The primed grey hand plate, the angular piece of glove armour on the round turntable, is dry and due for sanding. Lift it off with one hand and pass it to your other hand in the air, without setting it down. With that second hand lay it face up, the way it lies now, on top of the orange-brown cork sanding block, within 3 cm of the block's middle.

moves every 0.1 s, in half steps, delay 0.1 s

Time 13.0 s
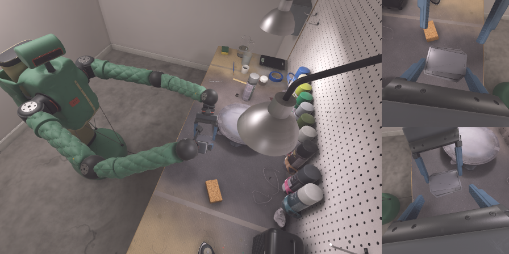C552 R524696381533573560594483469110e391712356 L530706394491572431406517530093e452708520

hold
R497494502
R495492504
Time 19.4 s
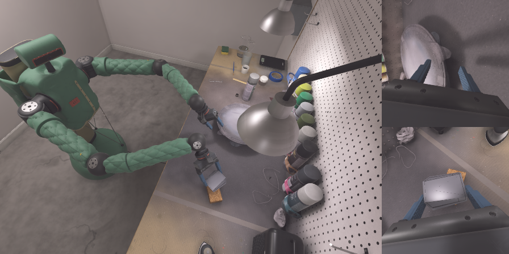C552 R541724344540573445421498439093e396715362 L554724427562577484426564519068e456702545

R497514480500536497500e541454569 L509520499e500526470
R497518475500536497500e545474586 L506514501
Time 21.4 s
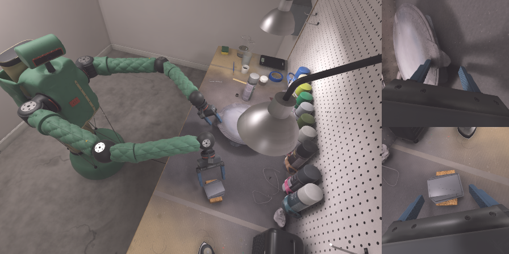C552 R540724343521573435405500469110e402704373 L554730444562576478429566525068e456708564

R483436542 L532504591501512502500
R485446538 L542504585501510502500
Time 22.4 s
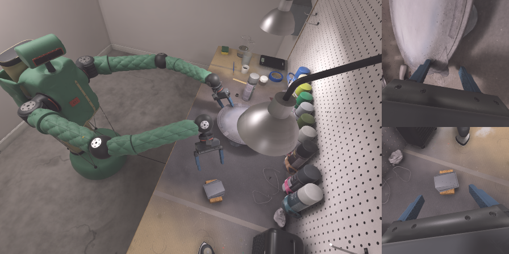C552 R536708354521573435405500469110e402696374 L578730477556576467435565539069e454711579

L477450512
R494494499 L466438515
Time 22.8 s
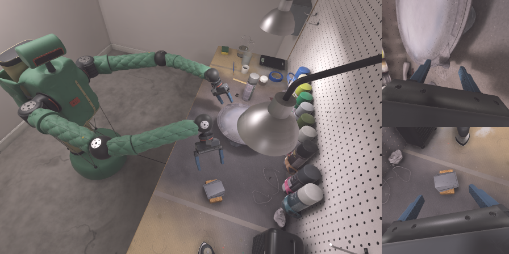C552 R536707354521573435405500469110e401696373 L574722481556576468434564539068e453707584

L458432523
L465440516
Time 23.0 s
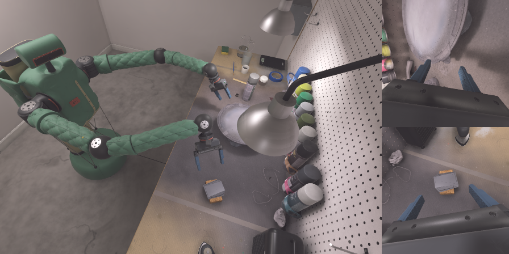C552 R536707354521573435405500469110e401696373 L570714483556576468435565539068e452705588

L473452514
R496498498 L480468507
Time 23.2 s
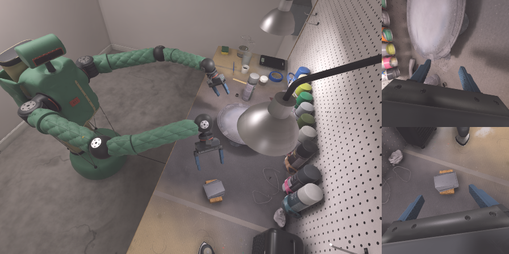C552 R536707354521573435405500469110e401696374 L566708485556576468434564539068e451702591

L490482503
hold
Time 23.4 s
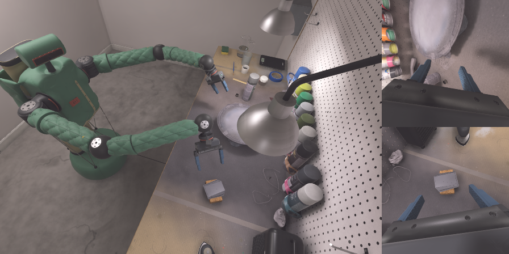C552 R536707354521573435405500469110e401696374 L564704486556576468434564539068e450701592

hold
hold
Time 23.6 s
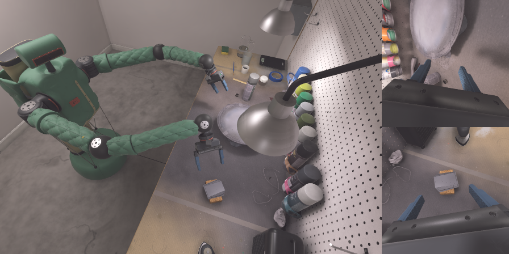C552 R536707354521573435405500469110e401696374 L564704486556577468434564539068e450700592

hold
L496496498
L496496495
hold
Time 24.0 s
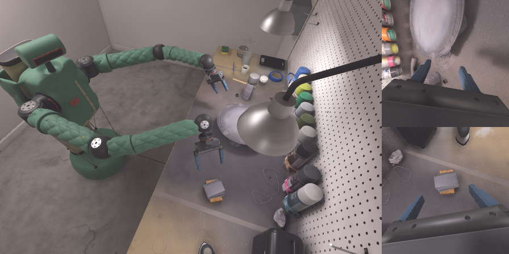C552 R536707354521573435405500469110e401696374 L564704486556577468434564539068e450701592

hold
hold
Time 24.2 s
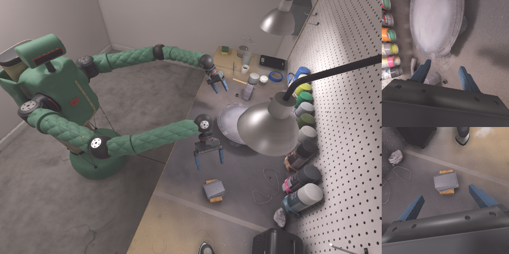C552 R536707354521573435405500469110e401696373 L564704486556577468434564539068e450700592

hold
L496496498
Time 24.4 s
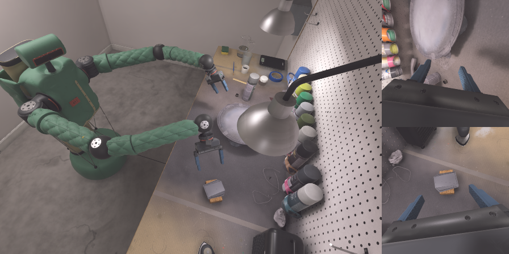C552 R536707354521573435405500469110e401696373 L564704486556577468434564539068e450700592

hold
hold
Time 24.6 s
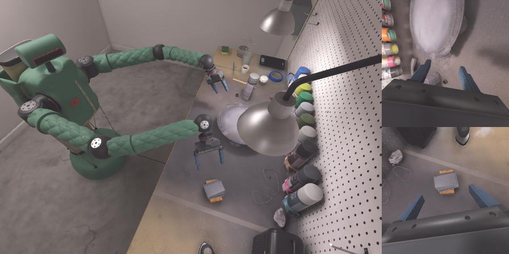C552 R536707354521573435405500469110e401696373 L564704486556577468434564539068e450700592

hold
hold
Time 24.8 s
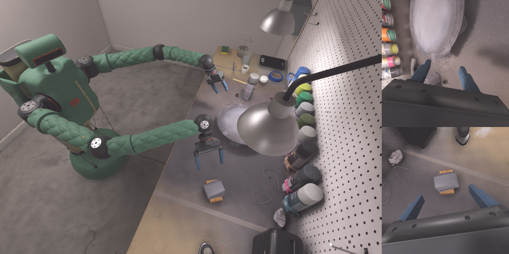C552 R536707354521573435405500469110e401696373 L564704486556577468434564539068e450700592

hold
hold
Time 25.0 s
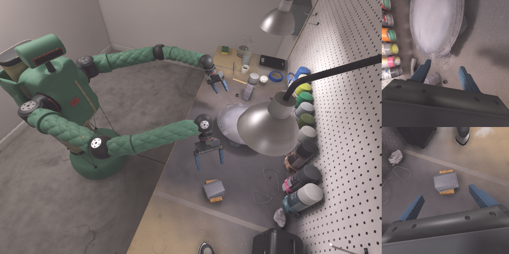C552 R536707354521573435405500469110e401696373 L564704486556577468434564539068e450701592

done
